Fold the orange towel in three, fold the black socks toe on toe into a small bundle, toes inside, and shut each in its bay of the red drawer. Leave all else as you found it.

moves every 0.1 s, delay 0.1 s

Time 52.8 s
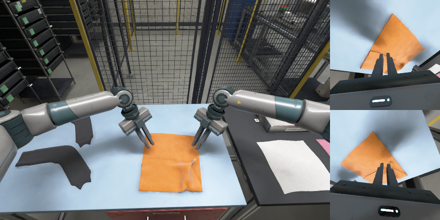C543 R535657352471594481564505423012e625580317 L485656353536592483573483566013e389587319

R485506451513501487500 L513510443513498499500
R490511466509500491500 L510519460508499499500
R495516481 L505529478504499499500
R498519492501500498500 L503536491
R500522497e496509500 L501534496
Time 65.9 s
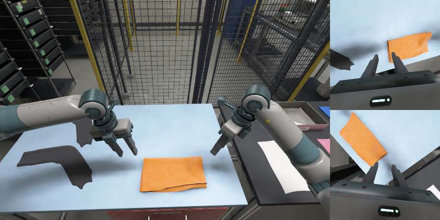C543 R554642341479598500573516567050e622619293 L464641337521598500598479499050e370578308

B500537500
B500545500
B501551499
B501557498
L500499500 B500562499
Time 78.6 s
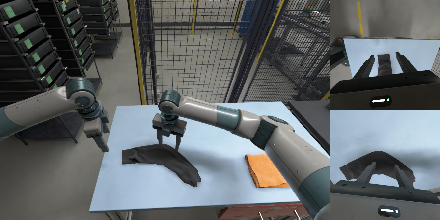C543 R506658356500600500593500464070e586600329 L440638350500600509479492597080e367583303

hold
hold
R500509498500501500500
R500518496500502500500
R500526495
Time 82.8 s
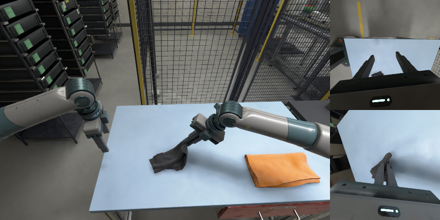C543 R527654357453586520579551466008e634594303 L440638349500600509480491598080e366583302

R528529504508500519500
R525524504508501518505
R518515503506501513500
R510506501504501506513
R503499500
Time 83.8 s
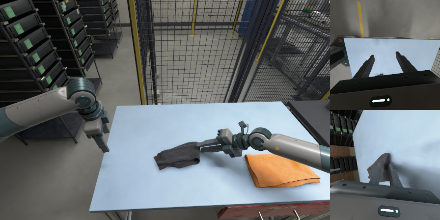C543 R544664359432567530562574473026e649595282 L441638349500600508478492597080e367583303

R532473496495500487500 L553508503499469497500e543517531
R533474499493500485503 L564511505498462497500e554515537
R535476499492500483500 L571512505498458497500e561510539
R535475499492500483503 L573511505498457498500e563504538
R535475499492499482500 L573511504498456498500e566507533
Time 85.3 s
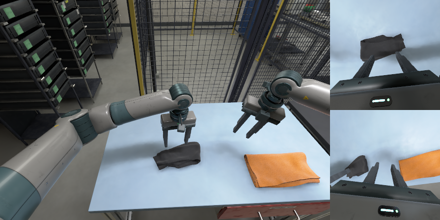C543 R582636357483598507590518461045e651570290 L513651355499600500401499483080e433594330

hold
R500499499
L499499500
hold
hold
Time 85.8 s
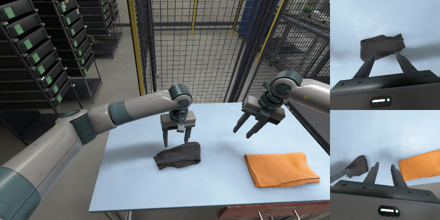C543 R582636357484598507590518461045e651570290 L513651355500600500401500483080e433595330

L506510495500497500500
L515521491500495500500
L521530488500494500500
L520531489500495500500
L514530491
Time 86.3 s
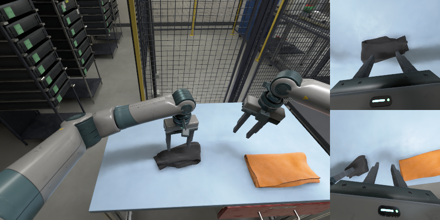C543 R582636357484598507590518461045e651570290 L518657353500600500402499479080e437598329

L508529494501498499500
L503528497
L500526498501499499480
L499517500500500500500
L499508500500500500490
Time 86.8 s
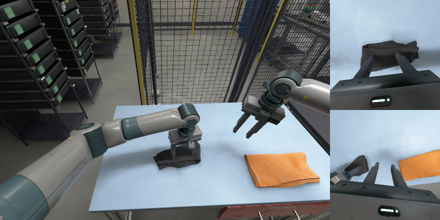C543 R582636357484598507590518461045e651570290 L522670351500600500403500475063e440606325

L499503501500500500490
L498504501500500500490
L498504502500500500490
L498503502500500500490
L498503501500500500490
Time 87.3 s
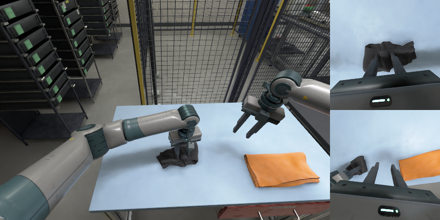C543 R582636358484598507590518461045e651571291 L522671352500600500403500475042e441606325

L498503501500500499490
L498503500500500499490
L498503500500500500490
L498503499500500500490
L498503499500500500491
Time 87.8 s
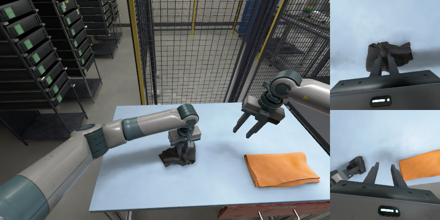C543 R582636358484598507590518461045e651571291 L521671353500600500403500475019e441606325

L498503499500500500491
L498503499500500500493
L498503499500500500493
L499503499500500500493
L499503499500500500494
hold
L498499499
L498484498e499490505
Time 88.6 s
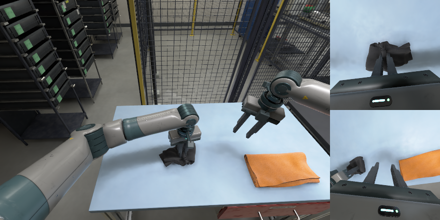C543 R582636358484598507590518461045e651571291 L522671353500600500403500475012e441606325

L498467498
L496454498
L492451497500499500500
L483454495500498500500e485475511
L473459492500497500500e473470512
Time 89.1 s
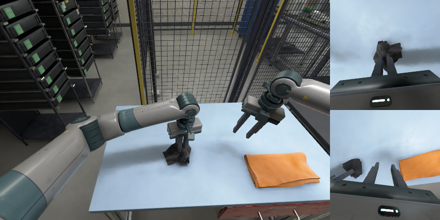C543 R582636357484598507590518461045e651571290 L520656352500600500403500475012e439600328

L460465490500496501500e461468510
L449470487499495501500e450467506
L441473485499494500500e444472500
L437474483499494500500e439476494
L436476482499494500500e438472491
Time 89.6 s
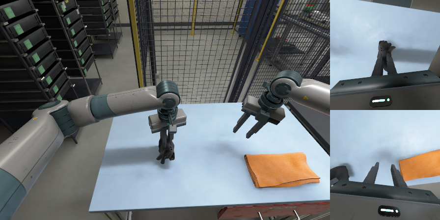C543 R582636357484598507590518461045e651570290 L498641347500600501405501468012e415585330

L436475483499493501500e438472487
L436476483499493501500e439476482
L440478484499494500500e447483479
L459485489499496500500
L479493494
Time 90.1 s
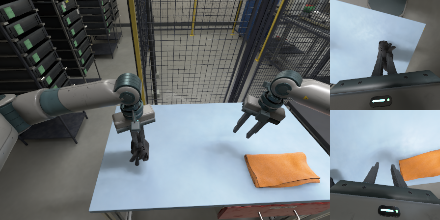C543 R583636357484598507590518461045e651570290 L474632341500600501408501460012e393576325

hold
hold
L500499499
hold
hold
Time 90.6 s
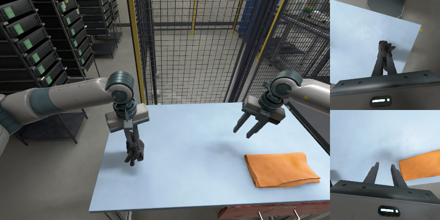C543 R583636357484598507590518461045e651570290 L471631340500600500409500459012e389575323

hold
B500500498
B500499491
B501497482
B502496472
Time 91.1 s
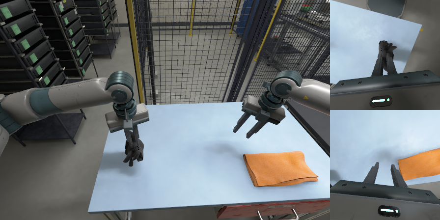C543 R583636357484598507590517461045e651570291 L472631340500600500409500459012e388575322

B502495463
B502494455
B502492447
B503492440
B503491433
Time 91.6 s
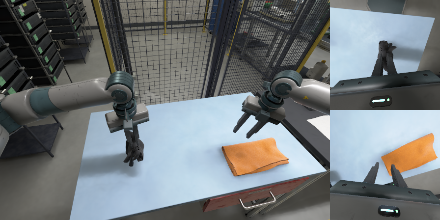C543 R583636357484598507590518461045e652570290 L472631340500600500409500459012e389575323

B503490428
B503489423
B504489419
B504488417
B504488416
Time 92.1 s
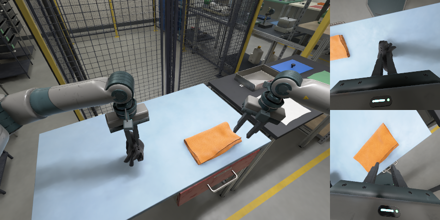C543 R583636357484598507590518461045e652570290 L471631340500600500409500459012e389575322

B503488415
B503488415
B503488418
B504489421
B503490424
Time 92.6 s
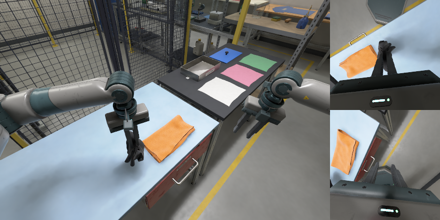C543 R583636357484598507590518461045e649570294 L471631340500600500409500459012e385575319

B503490429
B503491435
B503492442
B502493449
B502494457
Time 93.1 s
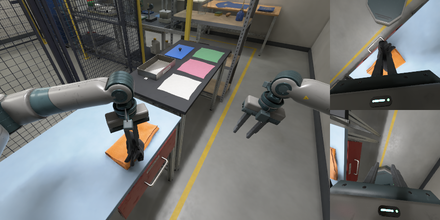C543 R582636357484598507590518461045e649570292 L471631340500600500409500459012e386575320

B502495465
B501497475
B501498484
hold
hold
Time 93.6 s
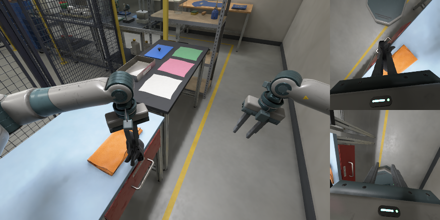C543 R582636357484598507590518461045e651570290 L471631340500600500409500459012e388575323

hold
B500500500
hold
R489505496501500502500
R468516493502500504500
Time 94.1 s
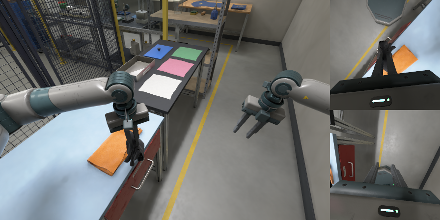C543 R583636357484598507590518461045e651570290 L471631340500600500409500459012e389575323

R449527489503500506500
R439532488504500507500
R438533487504501508500
R438532487504501509500
R439532486504501509500e478531514
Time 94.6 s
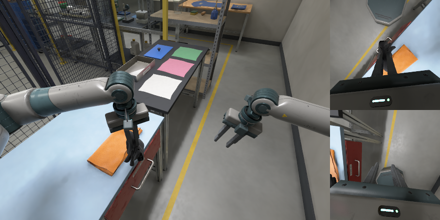C543 R558650353473596512587529461045e645582295 L471631340500600500409500459012e389575323

R439533487504500508500e477532514
R438533487504500508500e474534514
R438533487504500508500
R438532487504500509500
R439532486504501509500
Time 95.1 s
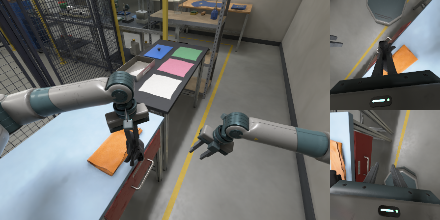C543 R534663348463591517584540463045e637594300 L471631340500600500409500459012e389575323

R439532487504501509500
R439533487504501508500e463543502
R439533488504500508500e461542501
R439533487504500508500e460541498
R439533487504500508500e458542493
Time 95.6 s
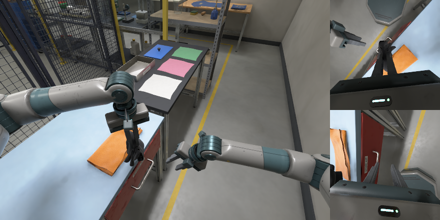C543 R504680342451584522577554465045e618616301 L472631340500600500409500459012e389575323

R439533487504501508500e457542490
R451526489503501507500
R471516493
R490505498
hold
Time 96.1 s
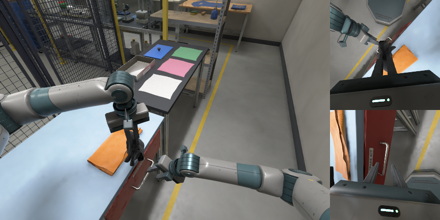C543 R486690338444579525572561467045e605629298 L472631340501600500409501459012e389575323

R501499500501500500500
hold
hold
R500499499
R496504500
R490514503
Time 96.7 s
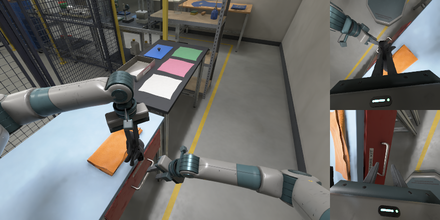C543 R486690339444579526572562467045e605629297 L472631340500600500409500459012e389575323

R483522506
R481527508
R480527508e475509503
R480528507e474508503
R484522506
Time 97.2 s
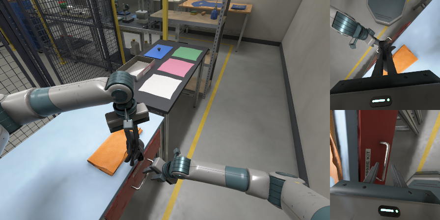C543 R479700342444579526572561467045e597633297 L472631340500600500409500459012e389575323

R491513503
hold
R500500499
R500499499500500500460
R500499499500500500460
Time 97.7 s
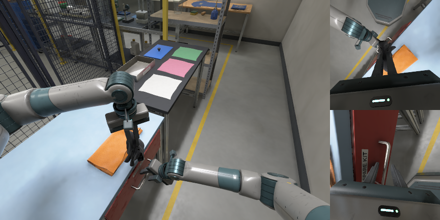C543 R475705343444579526572561467038e592635298 L472631340500600500409500459012e389575323

R500499499500500500462
hold
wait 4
R514499493
R529499486
R546499477e545494481
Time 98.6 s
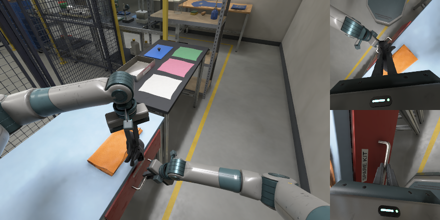C543 R477705342444579526572561467012e593635297 L472631340500600500409500459012e390575322

R556499473e552490478
R561499471e555486475
R562499470e555483473
R561499471e553480472
R561499471e551476472
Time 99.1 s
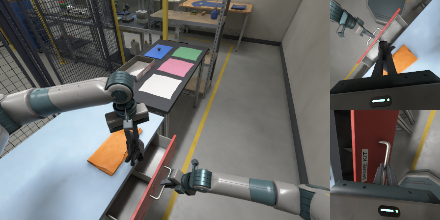C543 R505705329444579526572562468012e619629284 L471631340500600500409500459012e389575323

R561499471e549474471
R561499471e548470471
R561499471e545468472
R561500471e542466471
R561500471e540467466
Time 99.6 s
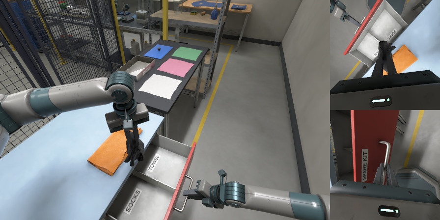C543 R529705318443578526571562468012e637620273 L471631340500600500409500459012e389575323

R560500471
R553500475
R542500479e521476477
R525500487e512487485
hold
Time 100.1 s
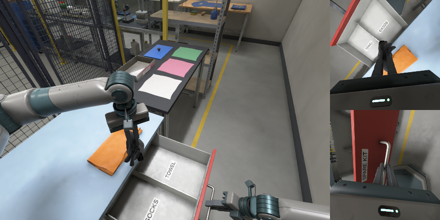C543 R551705308443578526571562468012e651605259 L471631340500600500409500459012e389575323

R502500498
hold
hold
L507505475500510500500
L514511451500520500500
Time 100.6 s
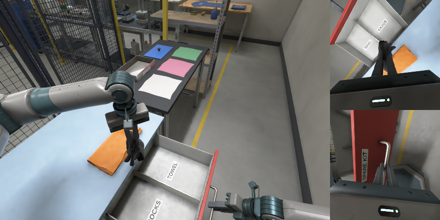C543 R553705307444579526572562467012e653604257 L471631340500600500409500459012e389575323

L520516432500527500500
L521517429500528500500
L523519432499527500500
L525523438499526500500e535513512
L527530448499524500500e540509513
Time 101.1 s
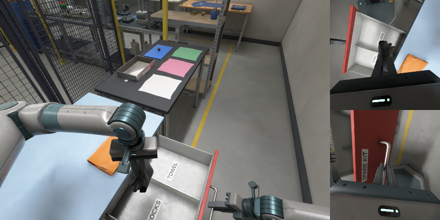C543 R553705308444579526572562467012e653604257 L481638313500600501400500496012e396582325

L530537458499522500500e542516510
L535546470499519500500e543529504
L539552480499516500500e543537499
L541557487500514500500e542539495
L541559491501513499500e539537492
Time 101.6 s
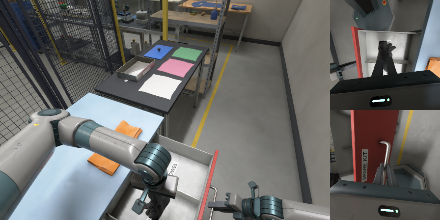C543 R553705308444579526572562467012e653604257 L496658298499600499403499526012e415592329

L538559493501512498500e533534490
L533557495500510497500e524537484
L523555496500508497500e510537481
L512553498499505496500e498532480
L502551500499503495500e486525482
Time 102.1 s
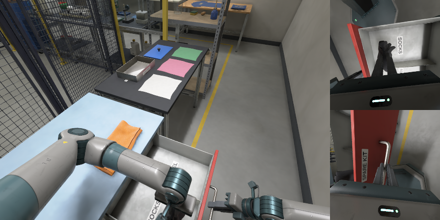C543 R553705308444579526572562467012e652604257 L510683295501600499409501541012e429608323

L496548503498501493500e477520482
L490544504497500491500e466516482
L485539507495500488500e456512481
L480534509493500485500e446507479
L476530510492500482500e441502478
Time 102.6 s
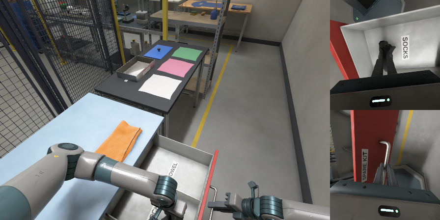C543 R553705308444579526572562467012e652604257 L508704297513599493410514542012e419617315

L475525511493499482500e444498478
L476522510493500483500
R500499499 L478518510494500485500
L480515509495499487510
L485509506497499492506
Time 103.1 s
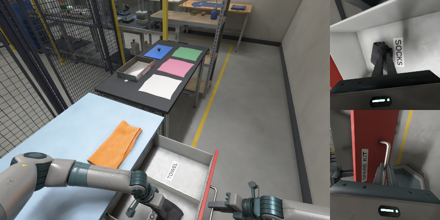C543 R553705308444579526572562467012e653604257 L498715301536591482417540539013e398617306

L492503503499499496513
L497499501500500499500
L498495500
L493485502
L488473504501501501500
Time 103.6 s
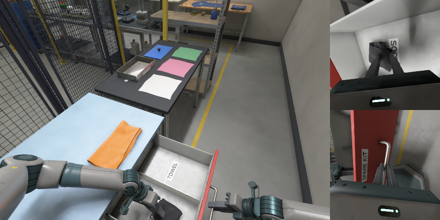C543 R553705308444579526572562467012e653604257 L495716303541589481419545537035e393616304

L485459506503503502500e484473511
L486449506505507504500
L486439505508511507500
L487432505510515510500
L488426505511517512500e508450533
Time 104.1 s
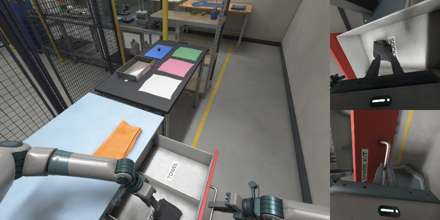C543 R553705308444579526572562467012e653604257 L489695305535593485421538548035e387605308

L488425505511518513500e514445536
L485429507511519513500e516440535
L481436510510521512505e512442528
L473447516508525510500e502443518
L464460523507529509507
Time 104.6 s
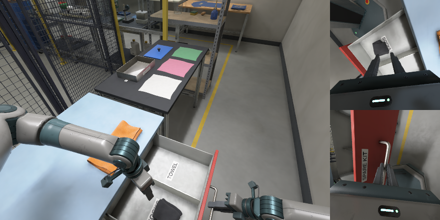C543 R553705308444579526572562467012e653604257 L482665309514599494433514573040e390582322

L454475532506533506500
L447486538504536504508
L442494543503537503500
L440497544503538503507
L439499545503539503500
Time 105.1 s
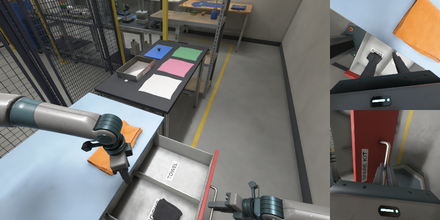C543 R553705307444579526572562467012e653604257 L461656325505600497478504598062e380563319

L439499545503540502508e471481477
L439499546503540502500e475481479
L442499543503537502500
L460499530502526502500
L480499514
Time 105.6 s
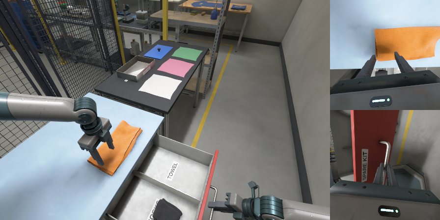C543 R553705307444579526572562467012e653604257 L435656345501600499535500594070e367554309

hold
L500499499501501501500
hold
hold
hold
